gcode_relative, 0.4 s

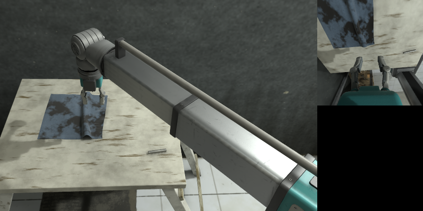R 745 584 865, 0 0 -100, -7 -100 0, 36. Camera 5 486 1524, 73 -10 -67, -7 -100 6

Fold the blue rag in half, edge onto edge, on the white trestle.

G91 G1 X0.1 Y0.1 Z-39.5
